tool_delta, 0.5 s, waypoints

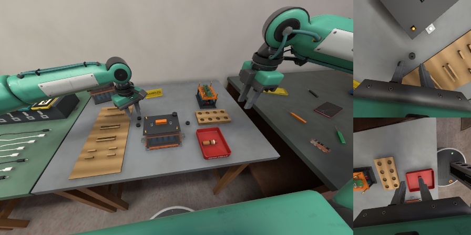R 240 252 332, 0 100 0, 15 0 -99, 31. L -195 376 396, 0 100 0, -67 0 -75, 34. Base. Head -8 45. Camera 456, 0 71 71, 100 0 0

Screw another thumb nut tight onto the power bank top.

R500500500500500500500 L501500556500500469500 B500500500 E501500
